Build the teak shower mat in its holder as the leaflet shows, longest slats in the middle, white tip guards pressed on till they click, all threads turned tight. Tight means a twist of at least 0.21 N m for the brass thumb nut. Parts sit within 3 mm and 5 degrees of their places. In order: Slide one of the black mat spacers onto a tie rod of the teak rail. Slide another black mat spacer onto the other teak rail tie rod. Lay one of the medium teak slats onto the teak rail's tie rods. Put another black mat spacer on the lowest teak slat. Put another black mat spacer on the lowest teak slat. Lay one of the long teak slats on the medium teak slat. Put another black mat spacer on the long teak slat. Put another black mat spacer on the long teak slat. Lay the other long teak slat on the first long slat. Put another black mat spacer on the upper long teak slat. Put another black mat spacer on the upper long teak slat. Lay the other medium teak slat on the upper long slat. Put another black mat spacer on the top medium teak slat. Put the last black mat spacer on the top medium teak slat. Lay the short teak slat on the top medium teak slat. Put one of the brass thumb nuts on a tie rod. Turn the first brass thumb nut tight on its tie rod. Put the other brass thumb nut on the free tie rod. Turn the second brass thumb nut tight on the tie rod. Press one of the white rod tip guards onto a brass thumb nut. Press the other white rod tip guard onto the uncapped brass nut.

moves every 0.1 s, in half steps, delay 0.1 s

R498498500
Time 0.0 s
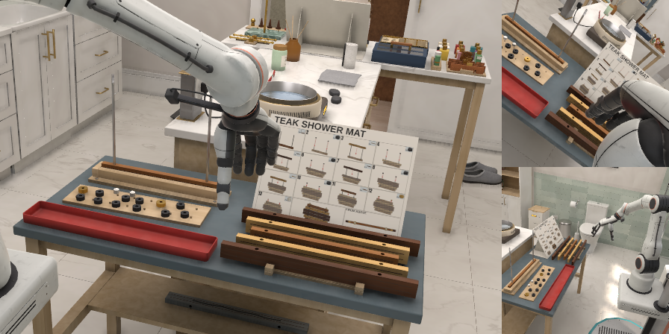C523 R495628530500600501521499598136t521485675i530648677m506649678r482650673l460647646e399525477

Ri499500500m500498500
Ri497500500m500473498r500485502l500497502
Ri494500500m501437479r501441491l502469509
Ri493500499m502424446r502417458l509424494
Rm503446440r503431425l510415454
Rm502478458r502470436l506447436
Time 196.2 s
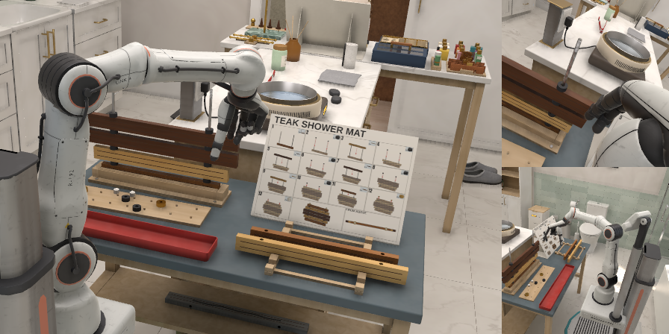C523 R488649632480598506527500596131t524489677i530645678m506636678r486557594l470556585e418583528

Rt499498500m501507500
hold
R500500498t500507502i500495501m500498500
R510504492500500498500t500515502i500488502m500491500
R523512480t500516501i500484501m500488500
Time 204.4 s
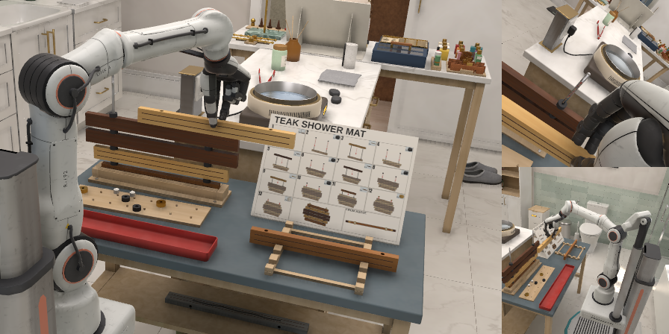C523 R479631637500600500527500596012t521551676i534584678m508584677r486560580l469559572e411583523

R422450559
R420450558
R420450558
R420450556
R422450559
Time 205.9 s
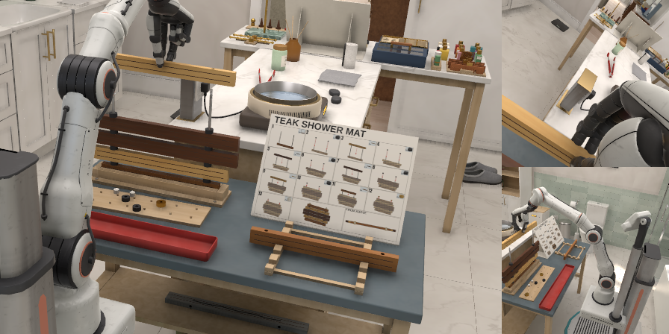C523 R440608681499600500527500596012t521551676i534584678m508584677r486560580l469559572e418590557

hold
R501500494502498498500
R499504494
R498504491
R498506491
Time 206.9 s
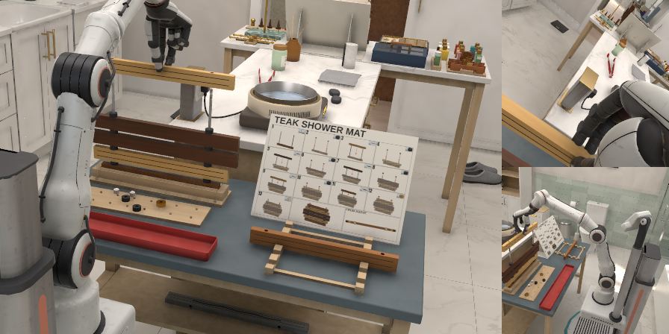C523 R439611679501600501526498596012t521551676i534584678m508584677r486561579l469559572e416588552

R500508498
R500508498
R501508496
R499508496
R498494498
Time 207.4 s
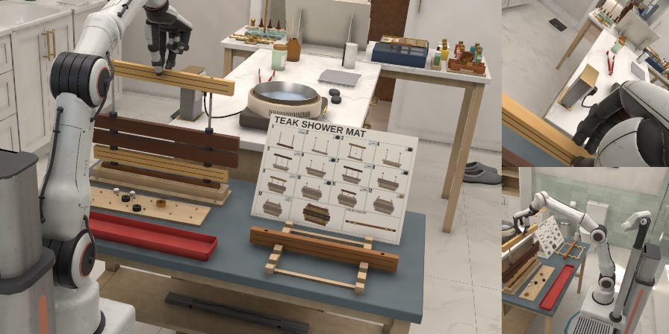C523 R439614679501600501528499596012t521551676i534584678m508584677r486561579l469559572e416588551

hold
hold
R500496498
hold
hold
R501494496
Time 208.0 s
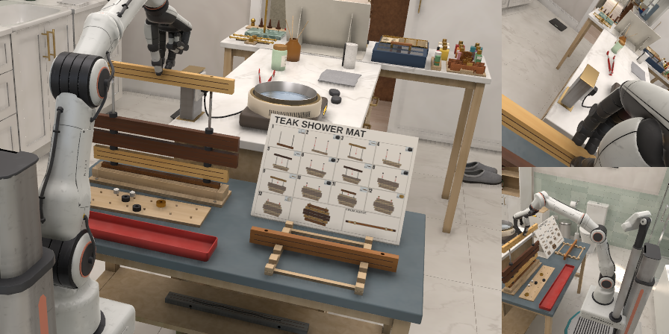C523 R439613679501600501528499596012t521551676i534584678m508584677r486561579l469559572e416588551

R503490497502498500500
R505492497
R503500497
R503508497
R501508496
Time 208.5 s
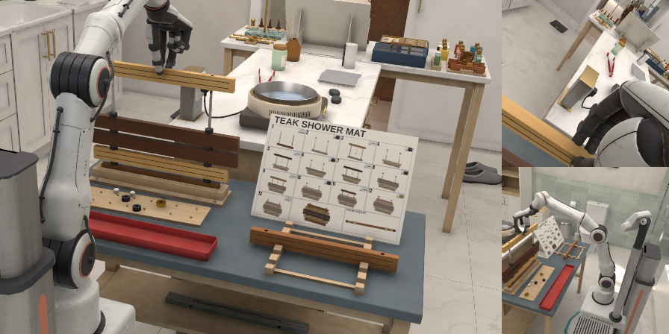C523 R440613679501600502527498596012t521551676i534584678m508584677r486561579l469559572e416588551

R501508496
R500508498
R500508498
R499508496t504533487i497481493
R499508496
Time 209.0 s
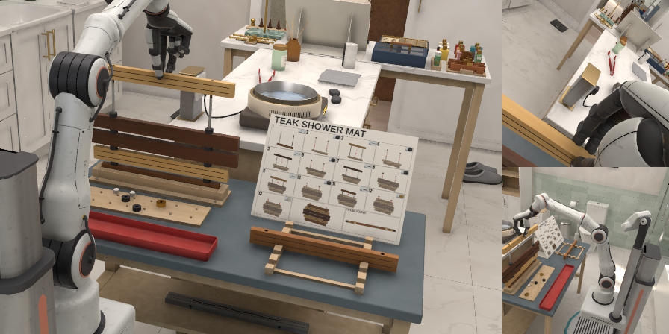C523 R440616679501600502527498596012t521551676i534584678m508584677r486561579l469559572e416587549

R500506498500500498500
R500508498
R500510498
R500506498
hold
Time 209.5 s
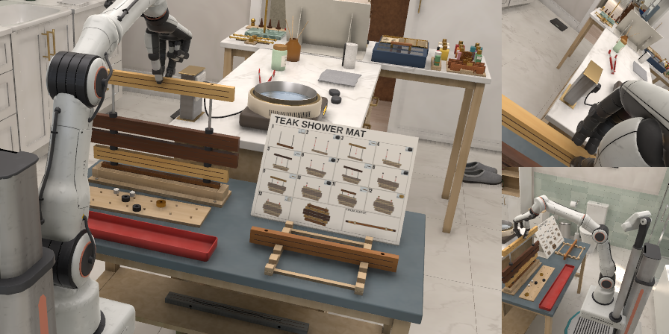C523 R440619679502600502527498596012t521551676i534584678m508584677r486561579l469559572e415587548

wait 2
R500494498500500498500
hold
R501496496500500500500
R501500496499500504500
R503502497501500504500
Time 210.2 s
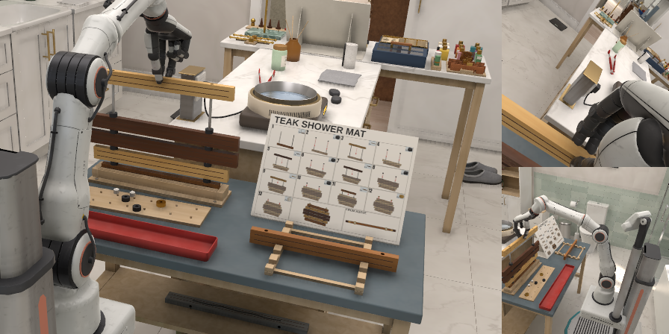C523 R440619679502600501527498596012t521551676i534584678m508584677r486561579l469559572e415587548

hold
hold
hold
R500496498
R500494498498500498500
R500496498500500500500
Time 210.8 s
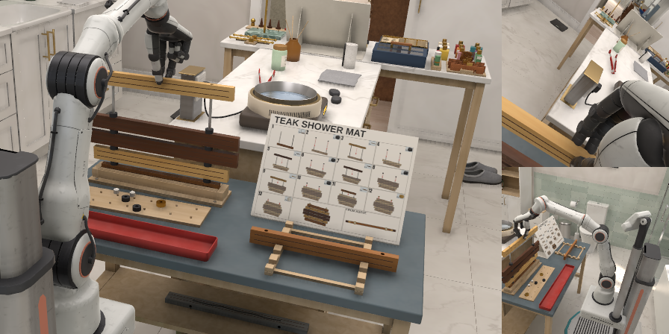C523 R440620679501600502527498596012t521551676i534584678m508584677r486561579l469559572e415587548

R501498496
R503498497502500502500
R503500497501500504500
R503502497
R503502497
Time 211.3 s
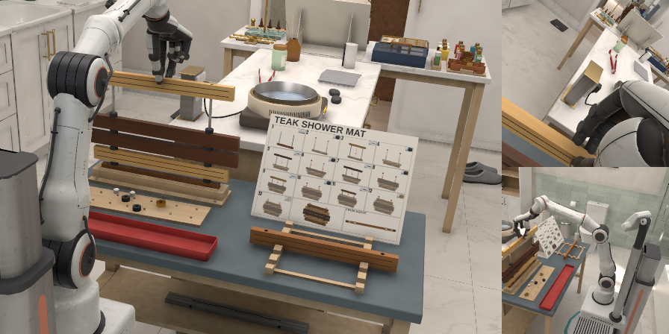C523 R440620679500600502527498596012t521551676i534584678m508584677r486561579l469559572e416587548

R500496498500500500500
hold
hold
Ri496480492m500484493
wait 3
R500494498500500500500
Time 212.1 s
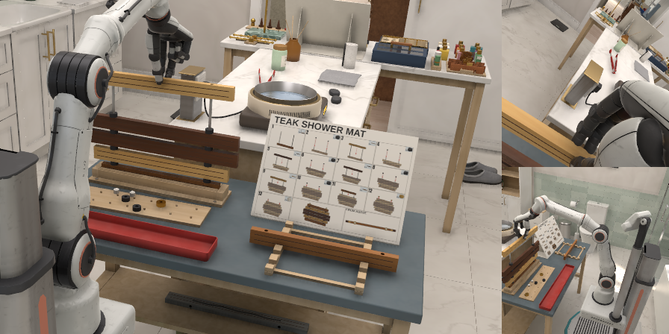C523 R440620679500600502527499596012t521551676i534584678m510584677r486561579l469559572e416587548

hold
hold
R501500496
R503500497502500502500
R503500497501500504500
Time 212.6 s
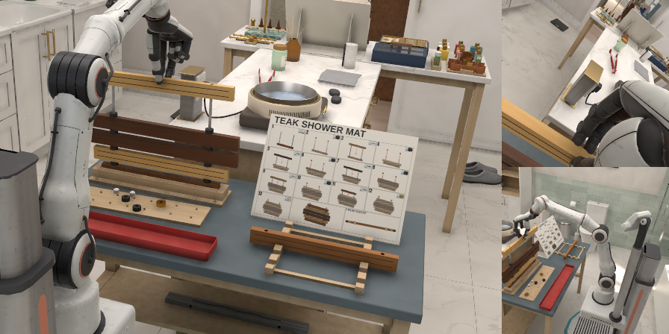C523 R440620679500600501527499596012t521551676i534584678m510584677r486561579l469559572e416587548

R503500497501500504500
R503502497
R500496498
R500496498500500500500
hold
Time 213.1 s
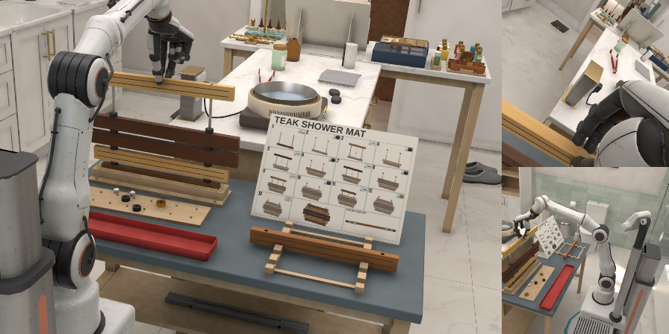C523 R440620679498600502527499596012t522551676i534584678m510584677r486561579l469559572e416587548

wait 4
R500496498500500500500
R500496498500500498500
hold
hold
R501498496502500502500
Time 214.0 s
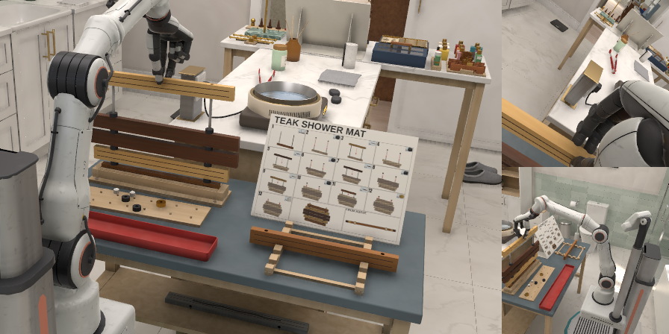C523 R440620679499600502527498596012t522551676i534584678m510584677r486561579l469559572e416587548

R503500497501500504500
R503500497
R503502497501500504500
R500496498500500500500
R500496498
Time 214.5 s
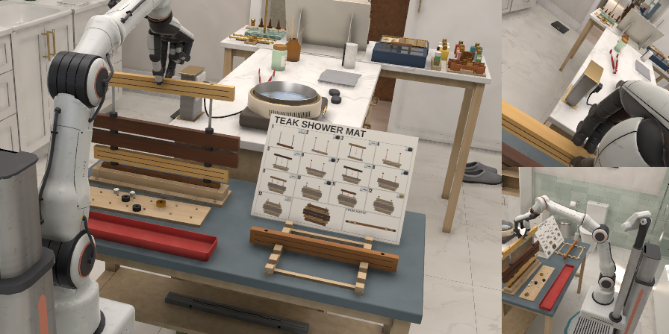C523 R440620679497600502527499596012t522551676i534584678m510584677r486561579l469559572e416587548

hold
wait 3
R501496496
R498494498500500500500
hold
R500496498
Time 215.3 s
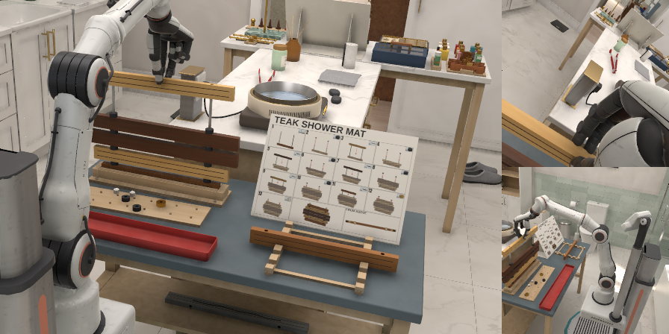C523 R440619679498600502527499596012t522551676i534583678m510584677r486561579l469559572e416587548

R503500497502500502500
hold
R503500497501500504500
R503502497501500504500
hold
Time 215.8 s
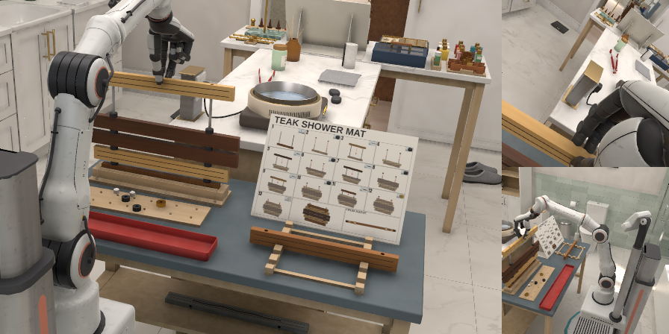C523 R440620679496600503528499596012t522551676i534584678m510584677r486561579l469559572e416587548

R500496498500500500500
hold
hold
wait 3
R499496496500500500500
R497494497500500498500
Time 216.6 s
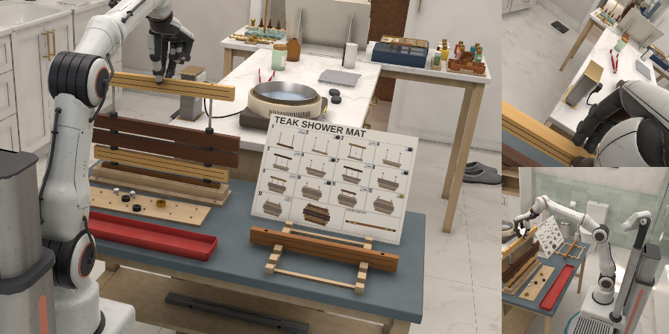C523 R440620679496600502528499596012t522551676i534583678m510584677r486561579l469559572e416587548

hold
R498498498
R501500496501500504500
R503500497
R503500497501500504500
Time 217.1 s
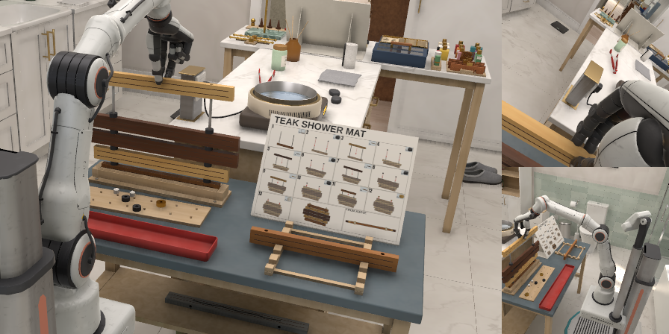C523 R440620679496600503528499596012t522551676i534583678m510584677r486561579l469559572e416587548

R503500497501500504500
R503500497
hold
hold
hold
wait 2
